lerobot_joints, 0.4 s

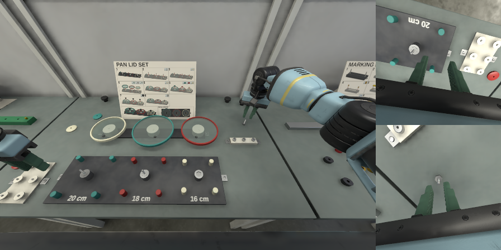R joints 109 27 -89 45 -92 87 -141, 664 -310 66, -1 0 -100, 35 94 0, 22. L joints 112 92 -82 124 94 -96 32, 348 450 148, 0 0 -100, 0 100 0, 40. Torso joints 434. Base. Head 0 46. Camera 179 0 496, 70 0 -72, 0 -100 0
{"right_j1.pos": 108.9, "right_j2.pos": 27.1, "right_j3.pos": -88.6, "right_j4.pos": 45.2, "right_j5.pos": -92.3, "right_j6.pos": 86.9, "right_j7.pos": -141.4, "right_grip.pos": 20, "left_j1.pos": 112.4, "left_j2.pos": 92.2, "left_j3.pos": -81.8, "left_j4.pos": 123.8, "left_j5.pos": 93.9, "left_j6.pos": -95.6, "left_j7.pos": 31.8, "left_grip.pos": 37, "t1.pos": 434.2, "forward.pos": 0.0, "left.pos": 0.0, "turn_left.pos": 0.0, "pan.pos": -0.1, "tilt.pos": 45.9}

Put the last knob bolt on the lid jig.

{"right_j1.pos": 107.9, "right_j2.pos": 25.7, "right_j3.pos": -88.7, "right_j4.pos": 42.3, "right_j5.pos": -92.5, "right_j6.pos": 85.7, "right_j7.pos": -143.0, "right_grip.pos": 9, "left_j1.pos": 112.4, "left_j2.pos": 92.1, "left_j3.pos": -81.8, "left_j4.pos": 123.8, "left_j5.pos": 93.9, "left_j6.pos": -95.6, "left_j7.pos": 31.8, "left_grip.pos": 37, "t1.pos": 434.2, "forward.pos": 0.1, "left.pos": 0.1, "turn_left.pos": 0.0, "pan.pos": -0.1, "tilt.pos": 45.9}
